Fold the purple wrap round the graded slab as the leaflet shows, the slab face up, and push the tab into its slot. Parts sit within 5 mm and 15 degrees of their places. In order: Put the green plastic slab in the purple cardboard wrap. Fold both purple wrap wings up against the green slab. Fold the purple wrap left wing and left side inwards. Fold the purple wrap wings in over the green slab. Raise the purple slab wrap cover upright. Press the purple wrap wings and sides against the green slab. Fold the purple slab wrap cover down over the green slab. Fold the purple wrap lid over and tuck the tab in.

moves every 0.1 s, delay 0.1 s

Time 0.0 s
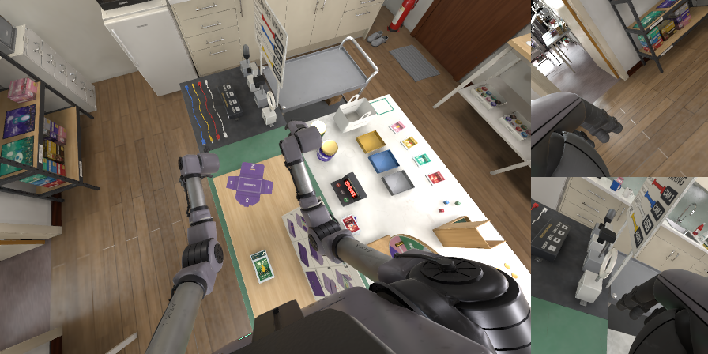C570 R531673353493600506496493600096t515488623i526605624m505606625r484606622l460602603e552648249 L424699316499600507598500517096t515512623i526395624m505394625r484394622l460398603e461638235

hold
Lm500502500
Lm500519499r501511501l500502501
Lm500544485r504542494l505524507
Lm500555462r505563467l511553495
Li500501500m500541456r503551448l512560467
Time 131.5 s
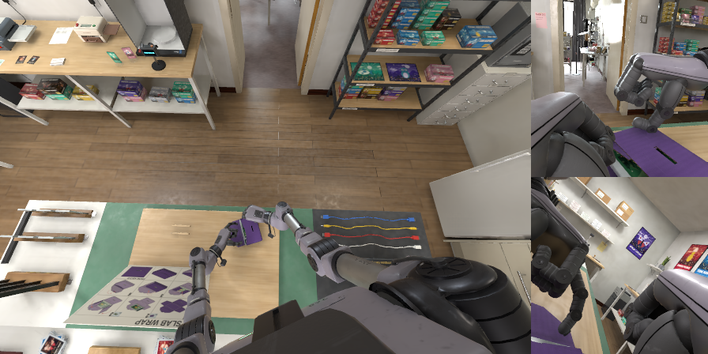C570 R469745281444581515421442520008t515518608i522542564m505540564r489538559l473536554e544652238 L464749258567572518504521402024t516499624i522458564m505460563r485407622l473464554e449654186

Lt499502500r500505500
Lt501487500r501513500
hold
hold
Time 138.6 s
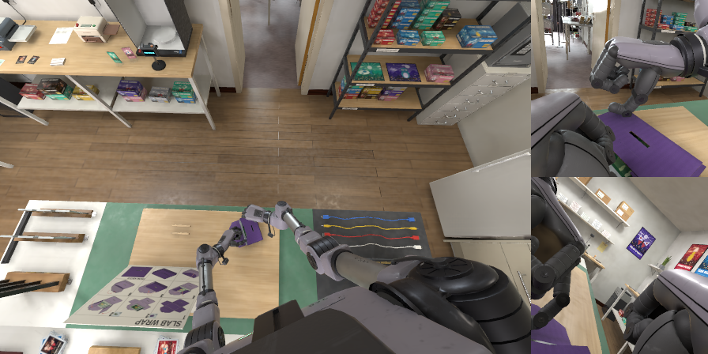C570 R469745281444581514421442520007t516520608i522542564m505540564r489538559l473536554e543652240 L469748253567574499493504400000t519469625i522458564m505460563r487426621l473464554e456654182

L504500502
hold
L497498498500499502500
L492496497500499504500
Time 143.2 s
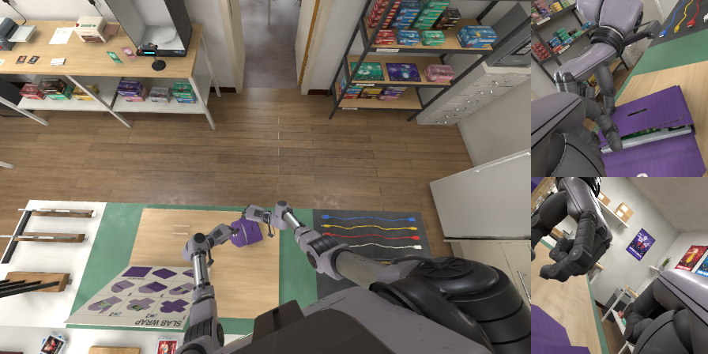C570 R468745281443581514421441520006t515520608i522542564m505540564r489538559l473536554e543652240 L453745256518598501426515435021t516478608i523428609m505456573r489460565l473462558e455654185

L497504500502505503500
L497504500502505504500
L497505500502505504500
L497505500502505504500
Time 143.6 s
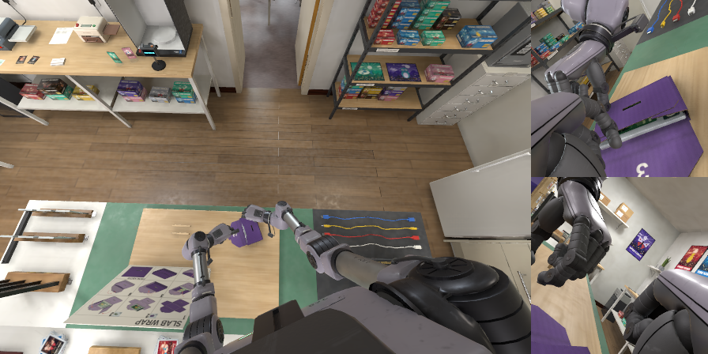C570 R468745281443581514421441520006t515520608i522542564m505540564r489538559l473536554e543652240 L451747256513599503420513441027t516482608i524424609m505456574r489460566l473462560e455654186

L497505499502505504500
hold
L499501500
hold
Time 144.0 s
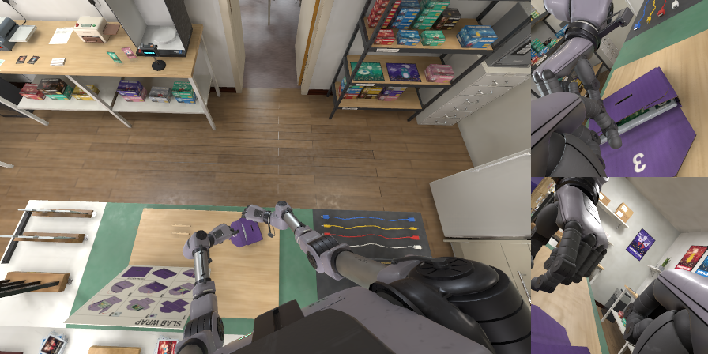C570 R468745281443581514421441520006t515520608i522542564m505540564r489538559l473536554e543652240 L450748256509599505416510447027t516482608i524424609m505456575r489460566l473462560e455654188

hold
Li499508503
hold
Li499514494
Li499514493
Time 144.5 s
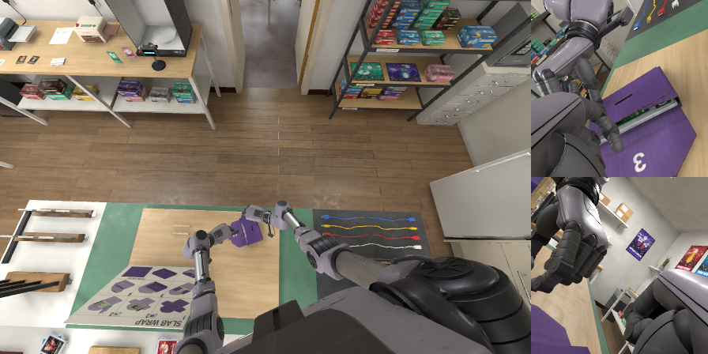C570 R468745281443581514421441520006t515520608i522542564m505540564r489538559l473536554e543652240 L450749256509599505416510447024t516482608i523430612m505456575r489460566l473462560e455654188

Li499513493
Li499511492
Li499511491
Li499510490
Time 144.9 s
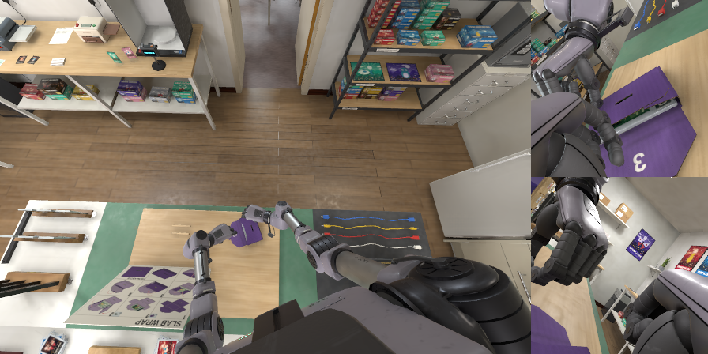C570 R468745281443581514421441520006t515520608i522542564m505540564r489538559l473536554e543652240 L450749256509599505416510447016t516482608i522447603m505456575r489460566l473462560e455654188

Li500509490
Li500508489
Li500507489
Li500506489
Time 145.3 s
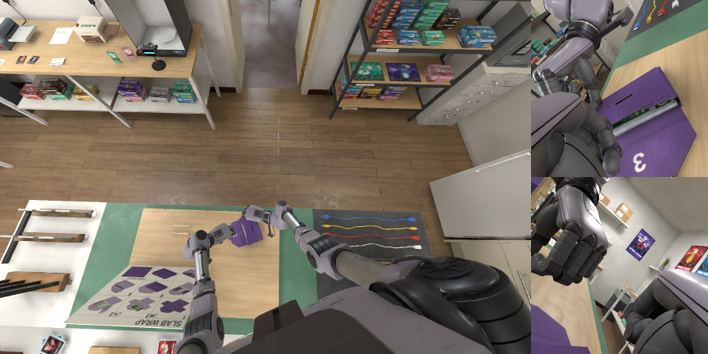C570 R468745281443581514422441520006t515520608i522542564m505540564r489538559l473536554e543652241 L450749256509599505416510447010t516482608i521459589m505456575r489460566l473462560e455654188

L500502500i500504489
L503510501499500502500i500503490
L505517502498500503500i500500492
L504515501i500499494
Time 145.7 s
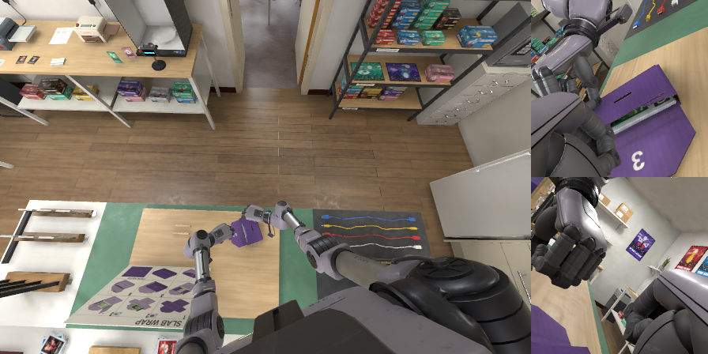C570 R468745281443581514422441519006t515520608i522542564m505540564r489538559l473536554e544652241 L450750256508600505416509447007t516482608i521465575m505456575r489460566l473462560e456654190

L501510500i500497496
L500507499i500497496
L500505500i500497496
L499503500i500497496
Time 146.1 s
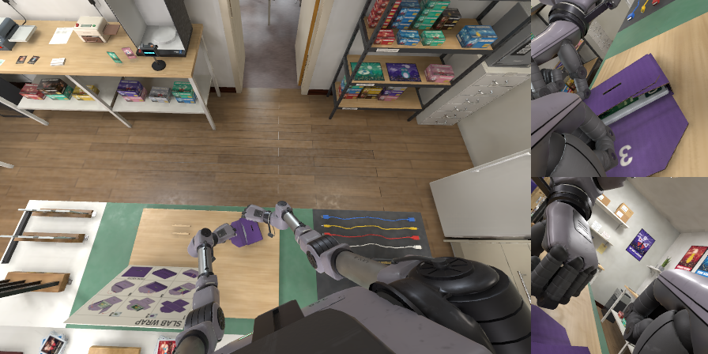C570 R468745281443581514422441520006t515520608i522542564m505540564r489538559l473536554e543652241 L451756257506600503416507447008t516482608i521463568m505456575r489460566l473462560e455654194

Li501497497
hold
hold
L504501500
L506501502
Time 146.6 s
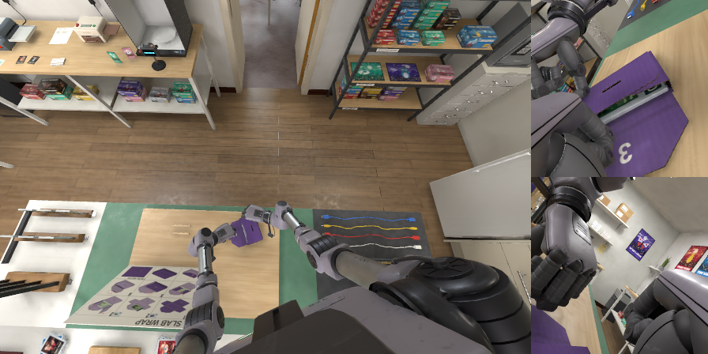C570 R468745281443581514422441520006t515520608i522542564m505540564r489538559l473536554e544652240 L451756257506600503416507447009t516482608i522459564m505456575r489460566l473462560e455654194

L508501502
L507501502
L507501501
hold
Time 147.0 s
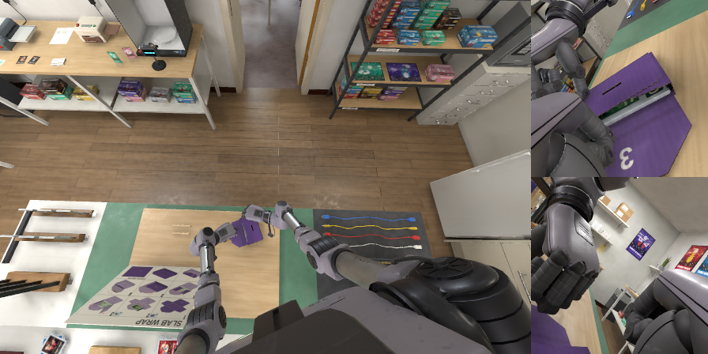C570 R468745281443581514421441520006t515520608i522542564m505540564r489538559l473536554e544652240 L453756257505600503416506447011t515484608i522459564m505456575r489460566l473462560e456654195

L505500501
L505499501
L504497500
L504495500
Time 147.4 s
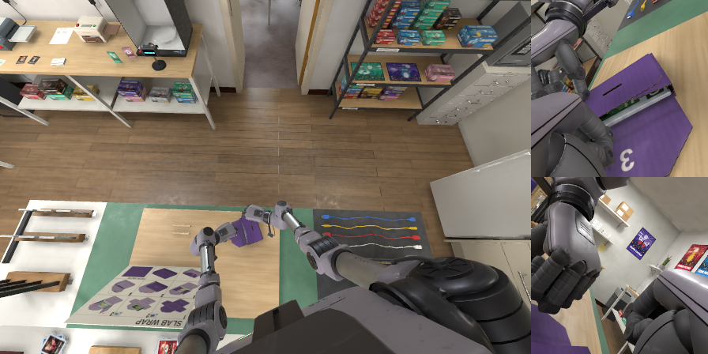C570 R468745281444581514421442520006t515520608i522542564m505540564r489538559l473536554e544652240 L453756257505600503415506447012t515485609i522459564m505456575r489460566l473462560e457654195

L504493501501500499500
L504492501502500498500
L505492501502500496500
L506494502502500496500
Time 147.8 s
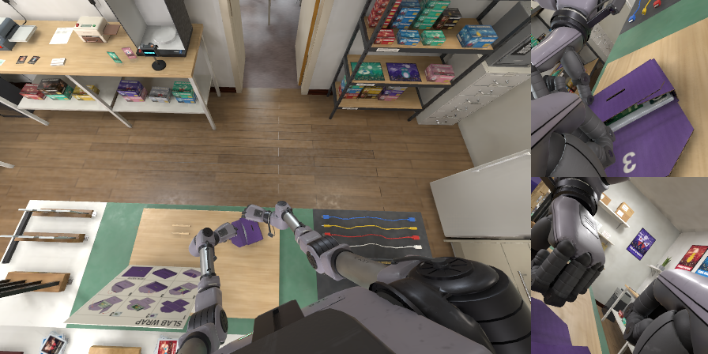C570 R468745281443581514421442520006t515520608i522542564m505540564r489538559l473536554e544652240 L453753257506600505415508447012t515485609i522459564m505456575r489460566l473462560e457654192

L507495503502500496500
L507497502
L505498501
L502499500
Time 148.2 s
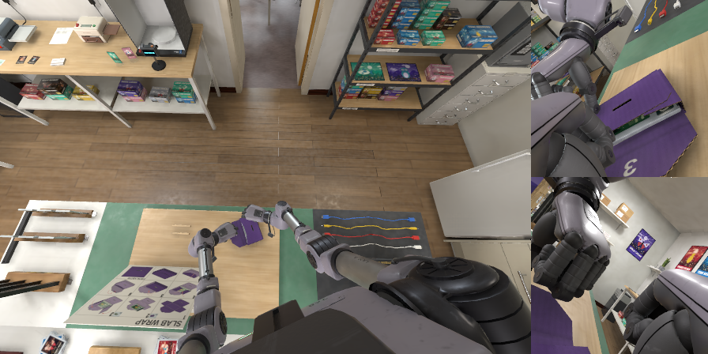C570 R468745281443581514421441519006t515520608i522542564m505540564r489538559l473536554e544652241 L455751258511599507416513448011t516484609i522459564m505456575r489460566l473462560e457654191

L496501499499500501500
L491504497498500503500
L490509496498500504500
L493512496498500504500
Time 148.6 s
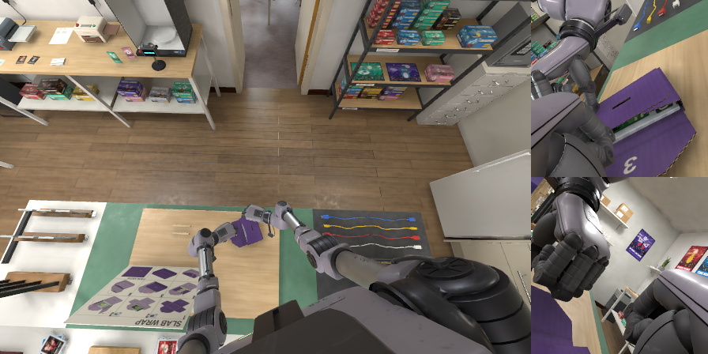C570 R468745281443581514422441519006t515520608i522542564m505540564r489538559l473536554e543652241 L454751258509599506416511447011t516483609i522459564m505456575r489460566l473462560e457654191

L497509499
L502504500
L507501502
L511500503
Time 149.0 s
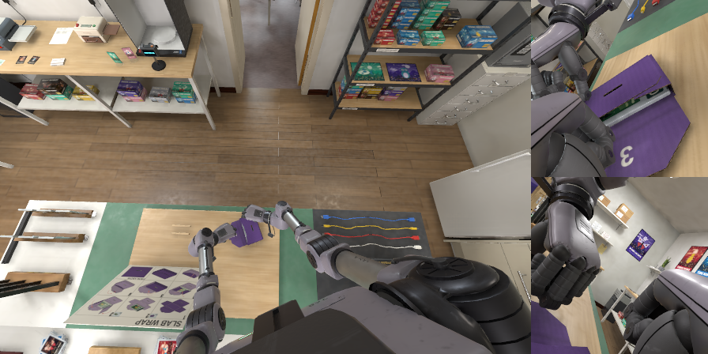C570 R468745281443581514422441519006t515520608i522542564m505540564r489538559l473536554e543652241 L452755257506600504415507447010t516483608i522459564m505456575r489460566l473462560e456654194

L512500504
L513501504
L512502504500499499500
L508501502
